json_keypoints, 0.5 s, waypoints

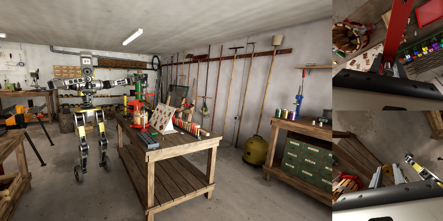R 451 -130 1099, 0 0 -100, -71 -71 0, 29. L 433 529 1138, -1 0 -100, -52 85 1, 32. Base. Camera 1993 -639 1346, -69 69 -21, 70 71 3
{"right": {"points": [451.0, -129.6, 1218.6, 468.1, -112.3, 1098.6, 433.8, -146.8, 1098.6]}, "left": {"points": [433.5, 528.2, 1258.0, 419.0, 550.6, 1138.2, 446.1, 506.6, 1137.8]}, "base": [0.0, 0.0, 0.000]}

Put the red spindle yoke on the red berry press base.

{"right": {"points": [450.3, -129.7, 1219.1, 457.3, -122.7, 1099.1, 443.2, -136.9, 1099.1]}, "left": {"points": [431.5, 528.6, 1261.0, 420.1, 546.6, 1141.1, 441.7, 511.4, 1140.9]}, "base": [0.0, 0.0, -0.229]}
